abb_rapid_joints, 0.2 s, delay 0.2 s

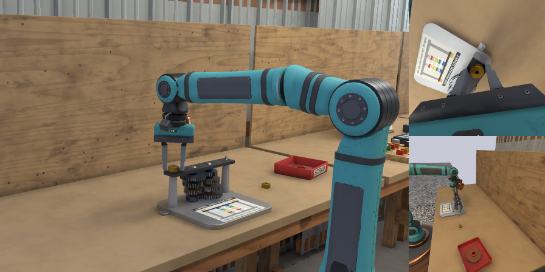R joints -2 -7 103 0 84 51, 586 21 138, 0 0 -100, 75 66 0, 38. Camera -459 1051 525, 66 -73 -20, -74 -67 3
MoveAbsJ [-2.2,-6.7,102.8,0.2,84.1,51.1], vmax, fine, tool0;
g_MoveTo 38.3;

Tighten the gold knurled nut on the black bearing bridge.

MoveAbsJ [-2.2,-6.7,102.8,0.0,84.0,-5.8], vmax, fine, tool0;
